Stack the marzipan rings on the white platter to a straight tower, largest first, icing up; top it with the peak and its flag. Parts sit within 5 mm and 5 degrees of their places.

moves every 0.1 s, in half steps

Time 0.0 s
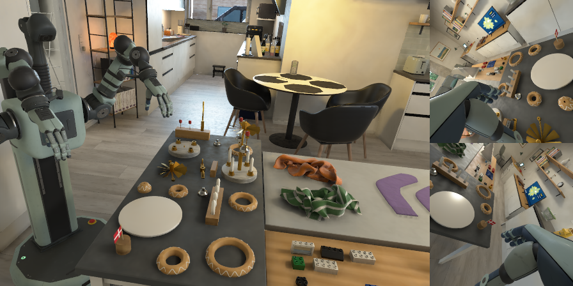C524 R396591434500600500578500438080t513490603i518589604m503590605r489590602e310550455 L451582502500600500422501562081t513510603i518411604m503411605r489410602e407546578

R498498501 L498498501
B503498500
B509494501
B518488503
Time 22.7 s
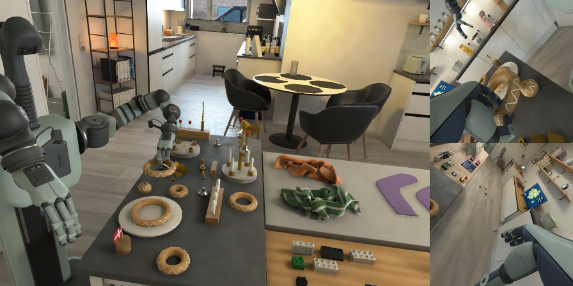C524 R432591361500600500583500444080t513490603i518589604m503590605r489590602e345550374 L456632494499599488508512599010t514477591i515447593m505463553r491463547e421601573

L488518396498506501500
L493518391499502498500
L499518395
L504516406
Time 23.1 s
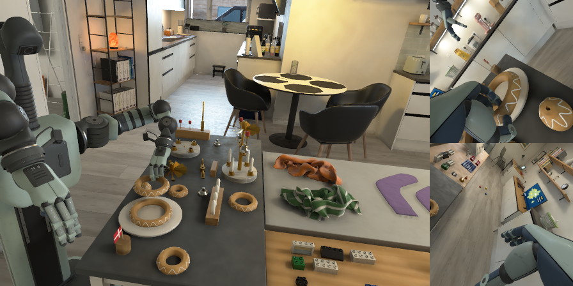C524 R432591361500600500583500444080t513490603i518589604m503590605r489590602e345550374 L455637470499599488511512599010t514477591i515447593m505463553r491463547e441605561

L506516421
L505514438
L504512454
L501512469
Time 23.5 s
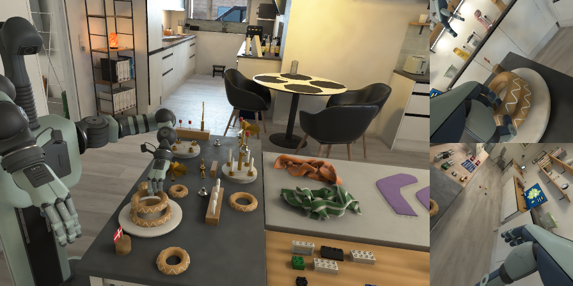C524 R432591361500600500583500444080t513490603i518589604m503590605r489590602e345550374 L457640456499599488511512599010t514477591i515447593m505463553r491463547e452608549

L501510482
L499504494
hold
L498498501
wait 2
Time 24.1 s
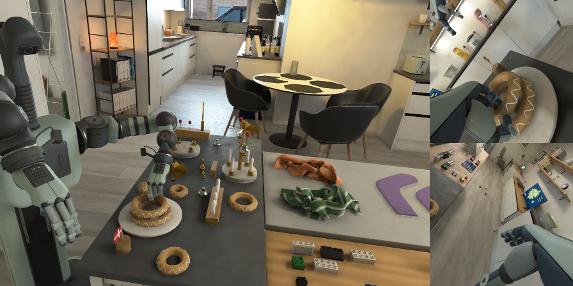C524 R432591361500600500583500444080t513490603i518589604m503590605r489590602e345550374 L457642454499599488511513599010t514477591i515447593m505463553r491463547e453609547

hold
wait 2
L502508504497500499500
L502516505496500500500
L502514504496500500500
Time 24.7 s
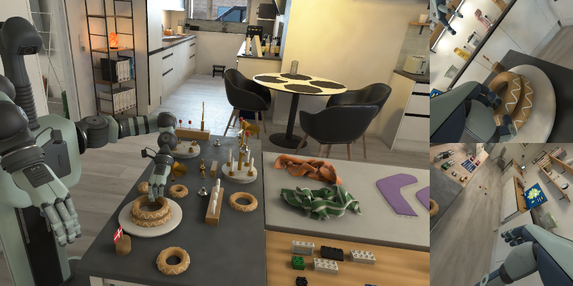C524 R432591361500600500583500444080t513490603i518589604m503590605r489590602e345550374 L458644454499599486511514598010t514477591i515447593m505463553r491463547e452609549

L498510501
hold
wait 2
L498500501t500497498i501505497
L498502501t501500500i500501500
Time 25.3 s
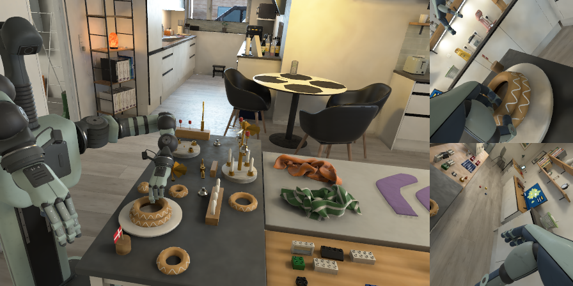C524 R432591361500600500583500444080t513490603i518589604m503590605r489590602e345550374 L458645454499599485511515598010t514477591i515447592m505463553r491463547e451610549

L498500501t500501500i500499500
L497496499
Lt500502500i500499500
Lt500502500i500499500
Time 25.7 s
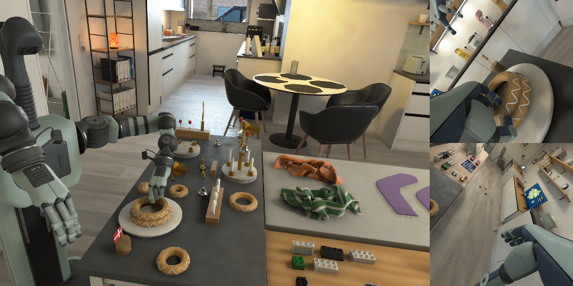C524 R432591361500600500583500444080t513490603i518589604m503590605r489590602e345550374 L458645454499599485511515598012t514479591i514446593m505463553r491463547e451610549

Lt499506500i499495500
Lt499508500i499491499m500501504r500501504
Lt499508500i499491499m500501506
Lt500503500m500501506r500501504
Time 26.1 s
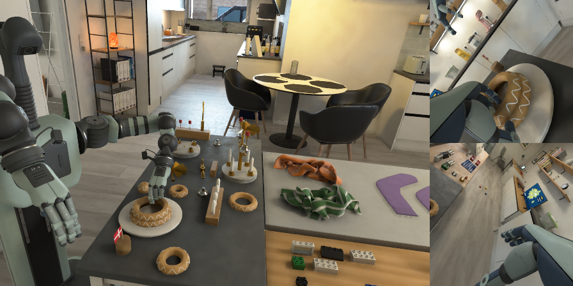C524 R432591361500600500583500444080t513490603i518589604m503590605r489590602e345550374 L458645454499599485511515598024t513487591i513437592m505464558r492464551e451610549

L498498501m500500505r500501504
L498486501
L498470501r500501503
L497458499502492499500m500500501r500501502
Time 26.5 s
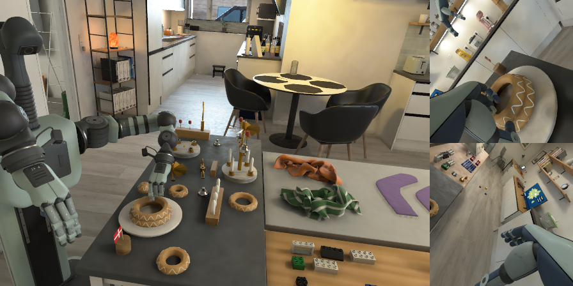C524 R432591361500600500583500444080t513490603i518589604m503590605r489590602e345550374 L458641454499599485510515598025t513487591i513435592m505464561r492466555e451609549

L498454496502482499500
L500450496500472500500
L502444495500464500500e507468490
L503442492502462499500e510454482
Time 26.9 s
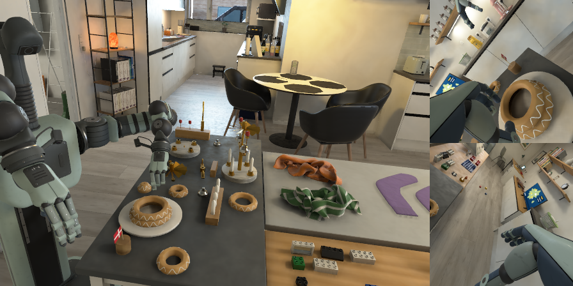C524 R432591361500600500583500444080t513490603i518589604m503590605r489590602e345550374 L459629453503599486487515598025t513487591i513435592m505464562r492466555e453604547

L505444487502462499500e511446471
L509446481502462499500e514444463
L512448479502462499500e512442459
L517452475501462502500e508438450
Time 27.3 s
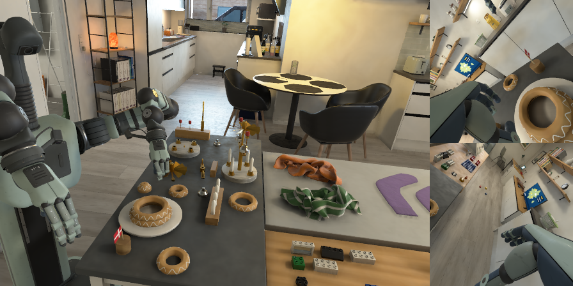C524 R432591361500600500583500444080t513490603i518589604m503590605r489590602e345550374 L462618449506599488460513591025t513487591i513435592m505464562r492466555e455592540

L521456469501460502500e505434447
L526462464500460500500e500432445
L530470465502462499500e492432444
L534478463502462499500e489436441
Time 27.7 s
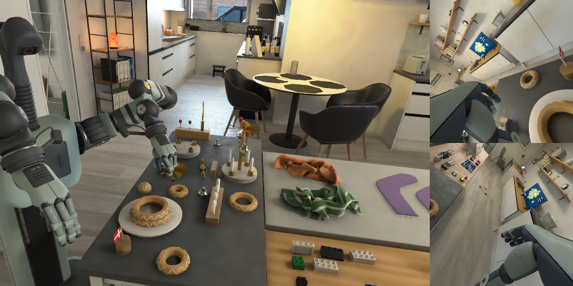C524 R432591361500600500583500444080t513490603i518589604m503590605r489590602e345550374 L468611441508599491435512575025t513487591i513435592m505464562r492466555e455577528

L538484463500462500500e486442440
L541492464500462500500e484446439
L544498467500462500500e480450437
L545504469500462500500e478456436
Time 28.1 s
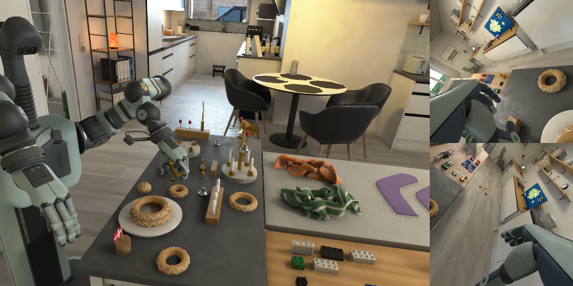C524 R432591361500600500583500444080t513490603i518589604m503590605r489590602e345550374 L478609434510599494416511553025t513487591i513435592m505464562r492466555e451565515

L547508472500462500500e476464432
L549512478500462500500e478470431
L549516482500462500500e478478431
L548522489500462500500e478484431
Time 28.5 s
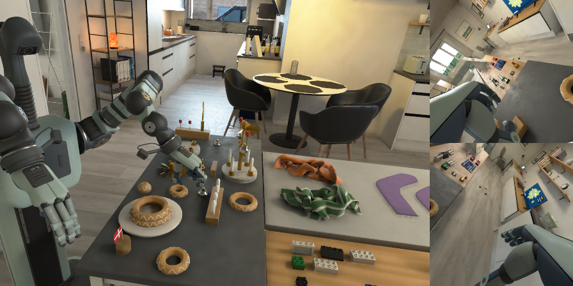C524 R432591361500600500583500444080t513490603i518589604m503590605r489590602e345550374 L489613429510599497404510526025t513487591i513435592m505464562r492466555e445557500

L549524496500462500500e480492430
L548524500500462500500e482498431
L548528505500462500500e484506430
L547530512500462500500e487514433
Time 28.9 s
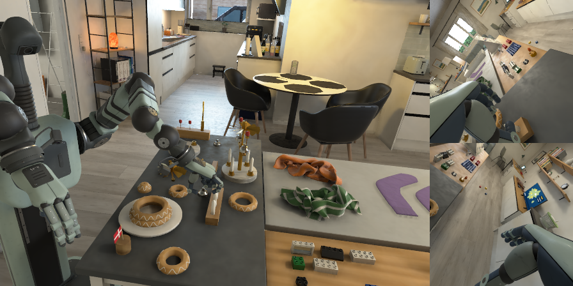C524 R432591361500600500583500444080t513490603i518589604m503590605r489590602e345550374 L500619429510600501401510498025t513487591i513435592m505464562r492466555e441557486

L545528517500462500500e491522436
L544528520500462500500e497530440
L541528523500462500500e501538443
L539528528500462500500e502544446
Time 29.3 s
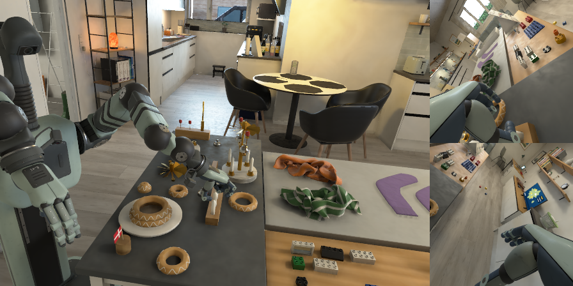C524 R432591361500600500583500444080t513490603i518589604m503590605r489590602e345550374 L510625433509600503405509469025t513487591i513435592m505464562r492466555e440562473

L539528533500462500500e503548448
L538528536500462500500e505554447
L534528537498462501500e510564449
L532528538498462501500e511576456
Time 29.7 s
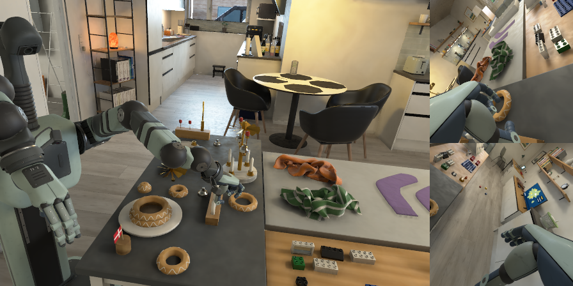C524 R432591360500600500583500444080t513490603i518589604m503590605r489590602e345550374 L519631441506600505418508443025t513487591i513435592m505464562r492466555e441573463

L531528541500462500500e514592459
L530526543500462500500e518602468
L528524542497462499500
L526524543497462499500
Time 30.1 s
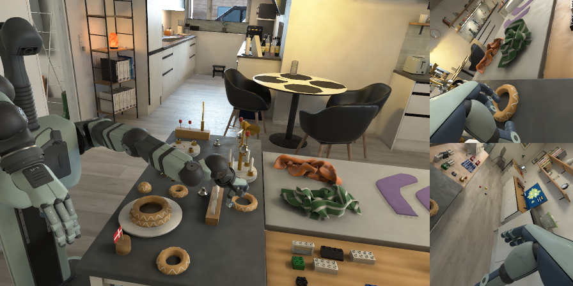C524 R432591360500600500583500444080t513490603i518589604m503590605r489590602e345550374 L526637449505600505438507422025t513487591i513435592m505464562r492466555e444593457

L523524547500462500500
L519524546500466500500
L514522540500470500500
L509516529500476500500
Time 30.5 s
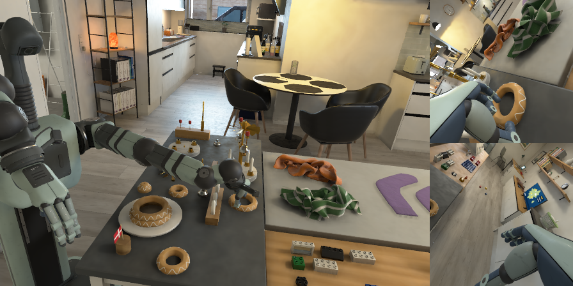C524 R432591361500600500583500444080t513490603i518589604m503590605r489590602e345550374 L530643457503600507459507409025t513487591i513435592m505464562r492466555e450603461

L504514518500484500500
L500508509499492498500
hold
hold
hold
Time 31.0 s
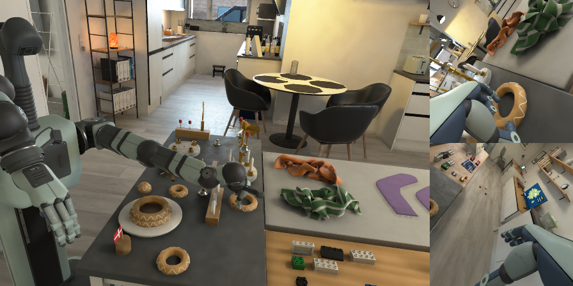C524 R432591361500600500583500444080t513490603i518589604m503590605r489590602e345550374 L531644459503600507464507407025t513487591i513435592m505464562r492466555e452606464

L495498504
L495502504
L492514501
L489526500
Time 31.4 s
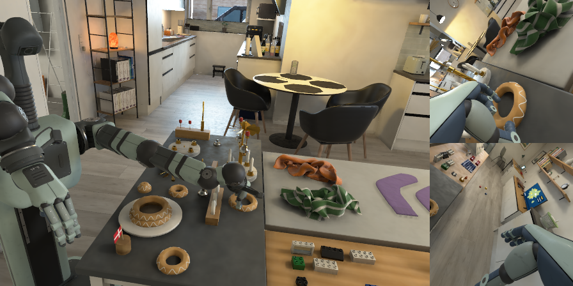C524 R432591361500600500583500444080t513490603i518589604m503590605r489590602e345550374 L531646459503600507464507407025t513487591i513435592m505464562r492466555e452606464

L492532501
L495530504
L495522504
L495512504
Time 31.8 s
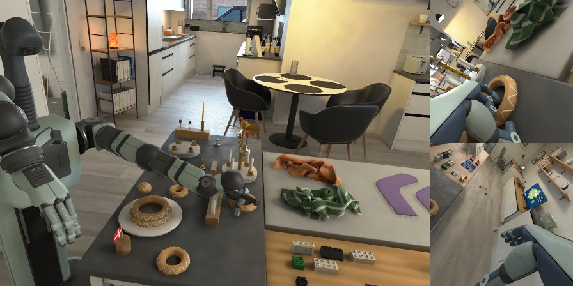C524 R432591361500600500583500444080t513490603i518589604m503590605r489590602e345550374 L530652458503600507464507407025t513487591i513435592m505464562r492466555e452609463

L495506504t500499500
hold
L495506504501500502500m500499501
hold
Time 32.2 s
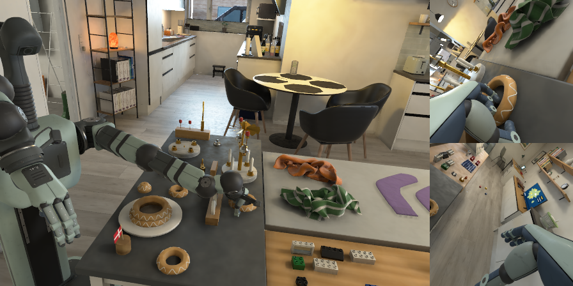C524 R432591360500600500583500444080t513490603i518589604m503590605r489590602e345550374 L530652458503600506464507407024t514486590i513435592m505464562r492466555e452609463

hold
Lt500498500i500503500m500500501
Lt500496500i501505500
Li501505500
Li500505500
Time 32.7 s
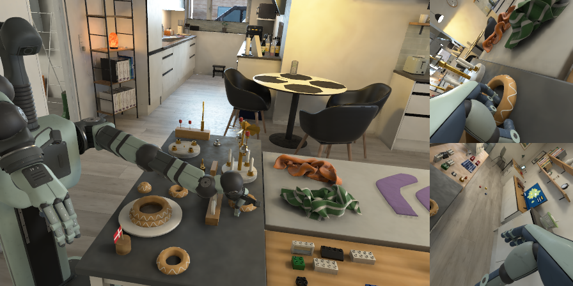C524 R432591360500600500583500444080t513490603i518589604m503590605r489590602e345550374 L530652458503600507464507407020t514483590i514440592m505463562r492466555e452609463

Lt500498501i500505500
Lt500498501i500505500
Lt501497500i501505500
Lt501496500i501505500
